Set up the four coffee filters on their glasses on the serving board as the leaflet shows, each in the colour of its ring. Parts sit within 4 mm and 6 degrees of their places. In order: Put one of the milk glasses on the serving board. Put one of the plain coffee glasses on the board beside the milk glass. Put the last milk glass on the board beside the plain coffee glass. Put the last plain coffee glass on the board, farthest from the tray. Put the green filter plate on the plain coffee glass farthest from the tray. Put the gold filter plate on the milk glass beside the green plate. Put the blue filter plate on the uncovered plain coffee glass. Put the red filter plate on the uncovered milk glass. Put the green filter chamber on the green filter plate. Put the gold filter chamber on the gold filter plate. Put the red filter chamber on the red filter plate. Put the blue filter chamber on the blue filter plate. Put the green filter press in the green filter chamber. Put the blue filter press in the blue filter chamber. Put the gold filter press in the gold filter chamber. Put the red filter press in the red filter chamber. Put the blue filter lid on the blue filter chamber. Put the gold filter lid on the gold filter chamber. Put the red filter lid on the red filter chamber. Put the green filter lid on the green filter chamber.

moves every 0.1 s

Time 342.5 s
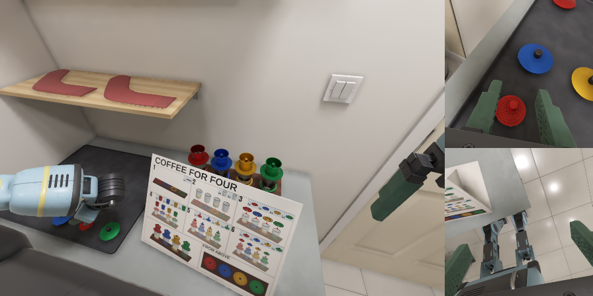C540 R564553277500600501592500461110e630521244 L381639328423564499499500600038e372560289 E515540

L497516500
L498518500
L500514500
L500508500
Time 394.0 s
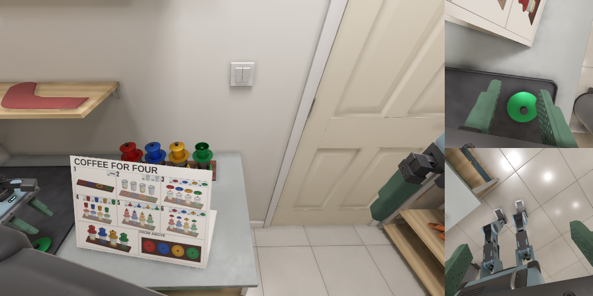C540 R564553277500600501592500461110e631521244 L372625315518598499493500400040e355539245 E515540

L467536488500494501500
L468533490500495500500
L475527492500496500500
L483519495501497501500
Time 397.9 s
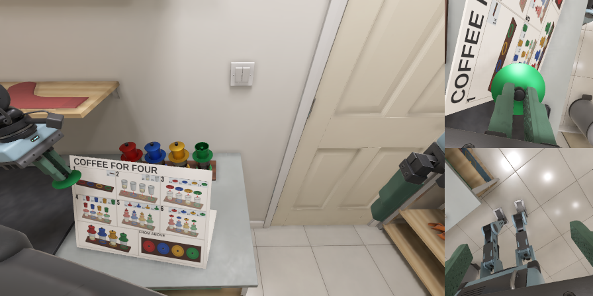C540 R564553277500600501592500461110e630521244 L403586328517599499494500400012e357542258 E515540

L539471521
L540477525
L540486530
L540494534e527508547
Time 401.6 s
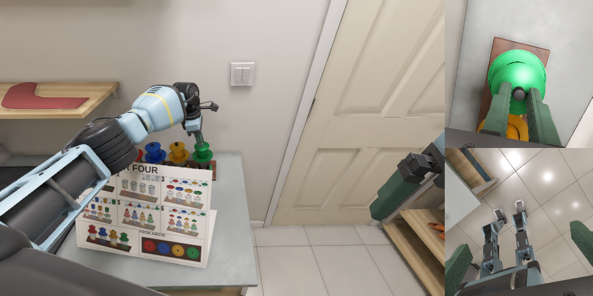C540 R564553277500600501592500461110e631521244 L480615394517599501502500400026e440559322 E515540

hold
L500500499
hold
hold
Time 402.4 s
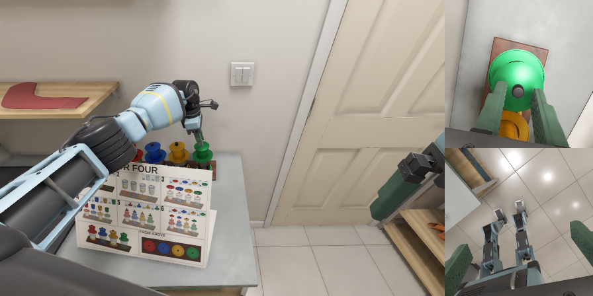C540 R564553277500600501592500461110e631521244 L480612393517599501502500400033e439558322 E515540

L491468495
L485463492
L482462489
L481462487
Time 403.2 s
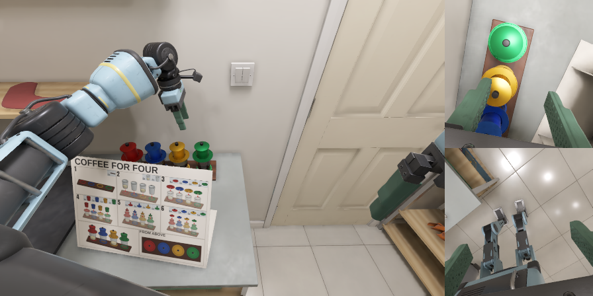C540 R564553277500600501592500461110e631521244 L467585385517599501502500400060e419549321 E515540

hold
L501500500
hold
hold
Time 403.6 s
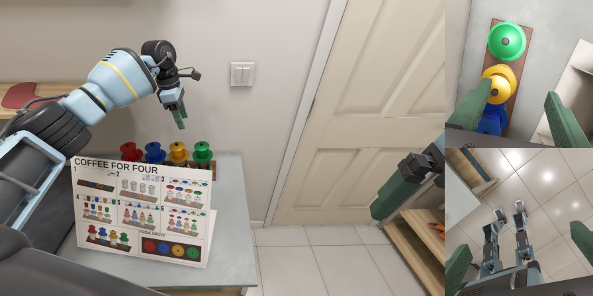C540 R564553277500600501592500461110e631521244 L467584385517599501502500400060e419549321 E515540

hold
hold
hold
hold
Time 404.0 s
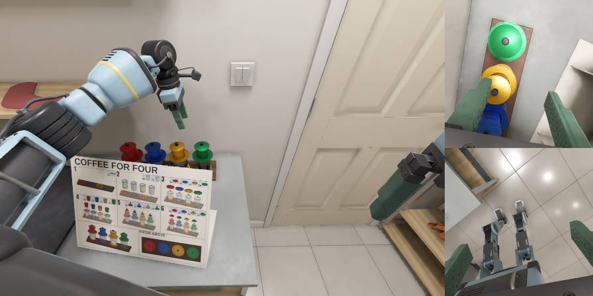C540 R564553277500600501592500461110e631521244 L467584385517599501502500400060e419549321 E515540

hold
hold
hold
hold
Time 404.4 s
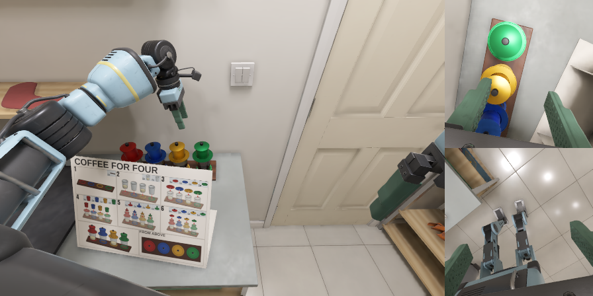C540 R564553277500600501592500461110e631521244 L467584385517599501502500400060e419549321 E515540

done
